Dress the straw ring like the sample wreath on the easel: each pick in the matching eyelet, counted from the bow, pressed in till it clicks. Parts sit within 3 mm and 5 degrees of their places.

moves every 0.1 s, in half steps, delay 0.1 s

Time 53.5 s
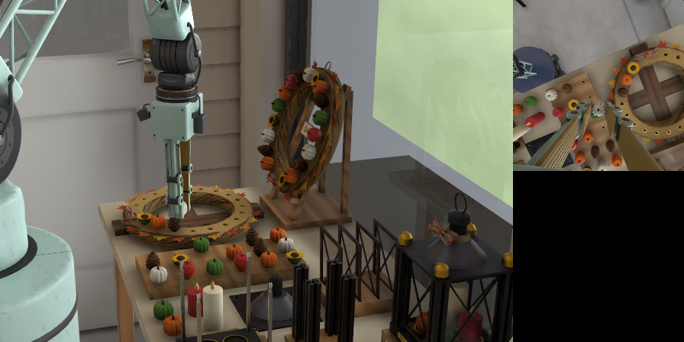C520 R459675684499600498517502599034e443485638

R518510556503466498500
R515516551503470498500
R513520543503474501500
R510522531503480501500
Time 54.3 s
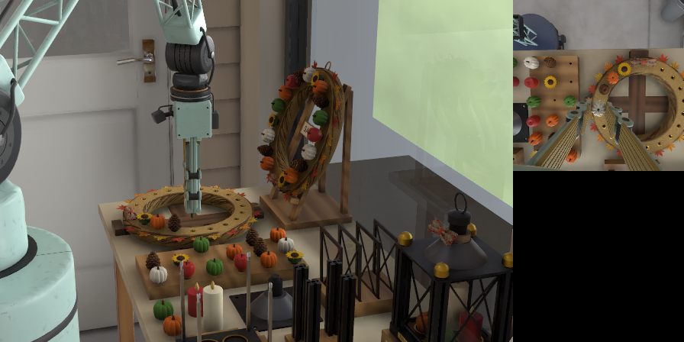C520 R464681700500600499484501599034e444495645

hold
R500500500
hold
hold
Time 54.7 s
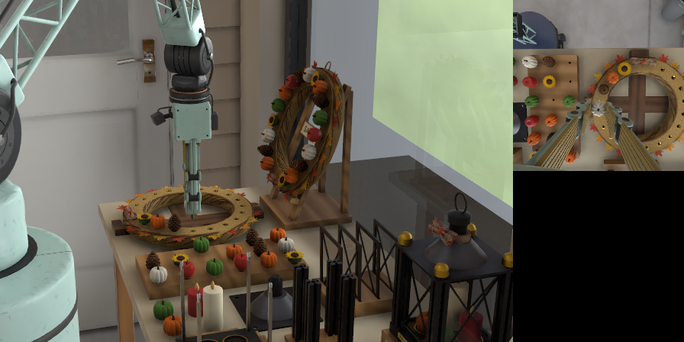C520 R464681700500600499484501599034e444495645

R501502502
hold
R500500500
hold
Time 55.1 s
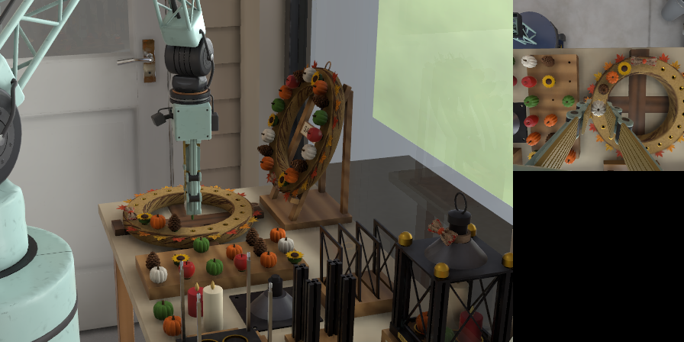C520 R464682700500600499484501599034e444495645

hold
R500516500
R501530502
R501538502
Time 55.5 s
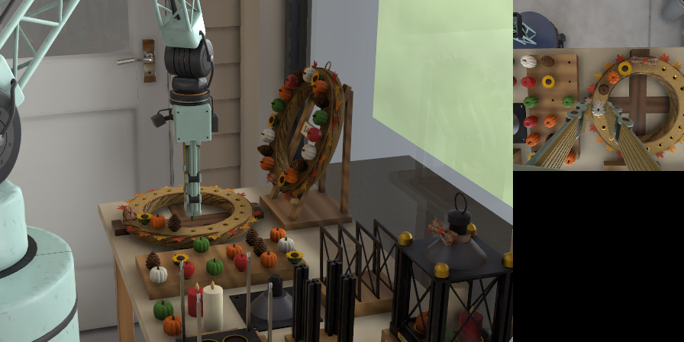C520 R464685700500600499484501599034e445497646

R500534500
R499532498
R500528500
R500524500
